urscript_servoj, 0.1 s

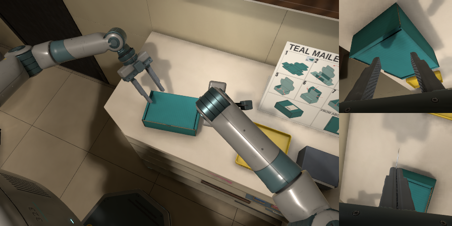R joints 76 40 -84 115 56 -73 143, 654 -124 198, 46 20 -87, -79 -36 -50, 0. L joints 53 40 -61 95 93 -71 126, 597 114 113, -7 -61 -79, 99 -11 0, 60. Torso joints 832. Base. Camera 282 -291 934, 31 33 -89, 61 -79 -9
servoj([1.3332, 0.7020, -1.4607, 2.0140, 0.9698, -1.2826, 2.5021]) # right
rq_move(255) # right
servoj([0.9291, 0.7058, -1.0619, 1.6623, 1.6202, -1.2385, 2.2078]) # left
rq_move(136) # left
set_torso([0.832])
set_base([0.000, 0.000, 0.0000])

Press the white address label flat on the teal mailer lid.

servoj([1.2371, 0.6060, -1.4764, 2.1558, 0.6697, -1.3385, 2.7214]) # right
servoj([0.9275, 0.7056, -1.0620, 1.6608, 1.6197, -1.2368, 2.2052]) # left
set_torso([0.833])
set_base([0.000, 0.000, 0.0001])
